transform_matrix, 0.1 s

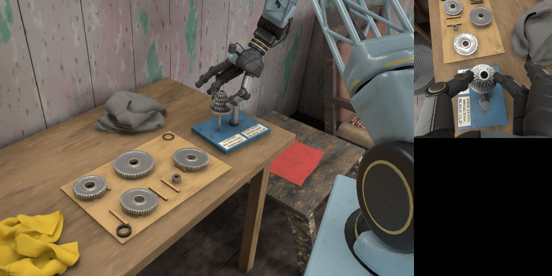R 563 -530 900, 32 54 -78, 86 -51 0, 39, tips 0 -31 175, 30 96 176, 0 31 178, -30 95 176. Camera 170 457 1483, 33 -75 -57, -90 -44 5
matrix: 0.397 0.859 0.323 0.563 0.668 -0.512 0.540 -0.530 0.629 0.001 -0.777 0.900; gripper: 0.039; thumb: 0.000 -0.031 0.175; index: 0.030 0.096 0.176; middle: 0.000 0.031 0.178; ring: -0.030 0.095 0.176

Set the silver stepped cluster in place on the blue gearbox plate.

matrix: 0.397 0.859 0.323 0.563 0.668 -0.512 0.540 -0.530 0.629 0.002 -0.777 0.899; gripper: 0.024; thumb: 0.000 0.003 0.160; index: 0.030 0.095 0.176; middle: 0.000 -0.021 0.150
